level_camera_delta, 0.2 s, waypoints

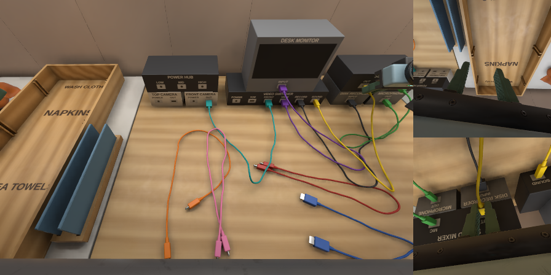R 496 340 439, 1 82 57, -100 0 0, 11. L -389 194 250, 7 96 26, -96 0 26, 45. Base. Head 0 53. Camera 429, 0 80 60, 100 0 0

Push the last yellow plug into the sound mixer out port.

R499499510502500500489 L500500501 B500500500 E500499
